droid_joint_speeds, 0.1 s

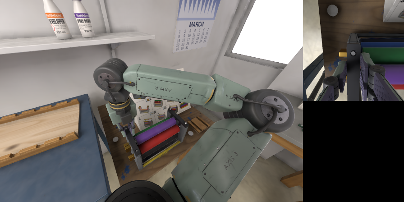R joints 75 110 -57 135 -52 97 53, 497 8 996, 0 0 -100, 27 -96 0, 19. Torso joints 615. Base. Head -15 39. Camera 238 -23 1355, 74 -21 -64, -27 -96 0

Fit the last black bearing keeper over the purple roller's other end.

[0.00, -0.02, -0.06, 0.04, -0.05, -0.04, 0.01, 1.00, 0.000, 0.000, 0.000, 0.00, 0.00, 0.00]
